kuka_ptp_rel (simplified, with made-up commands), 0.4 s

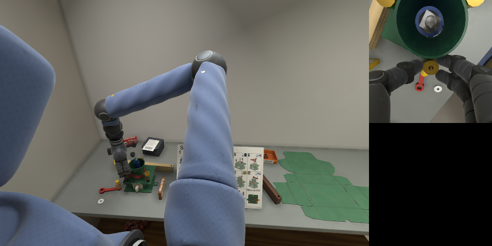R joints 111 1 -109 110 -66 13 -15, 581 188 137, 0 0 -100, -84 -54 0, 21, tips 0 -25 177, 15 18 178, -15 20 178. Torso joints 682. Base. Camera 10 -239 798, 84 16 -51, 19 -98 -1

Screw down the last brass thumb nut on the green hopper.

GRIP(29.2)
SET_thumb({thumb_x 0.0, thumb_y 0.2, thumb_z -1.0})
SET_index({index_x 0.0, index_y 4.8, index_z 0.0})
SET_middle({middle_x 0.0, middle_y 2.7, middle_z -0.1})
